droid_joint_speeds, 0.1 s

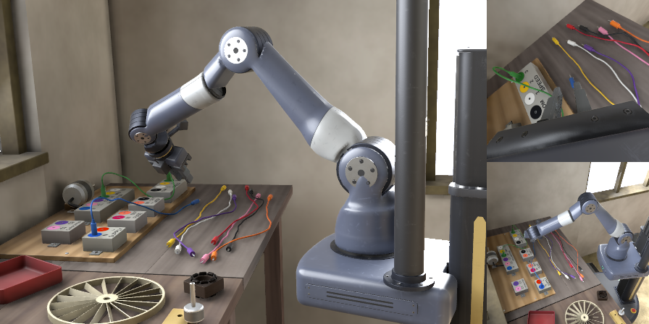R joints -2 53 64 -47 72 -62, 620 -138 89, 0 -69 -72, -99 10 -9, 24. Torso joints 428. Base. Camera -314 1203 458, 48 -86 -20, -88 -48 -4

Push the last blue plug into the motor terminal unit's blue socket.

[-0.15, 0.22, 0.09, -0.38, 0.05, 0.07, 0.78, 0.000, 0.000, 0.000, 0.00]
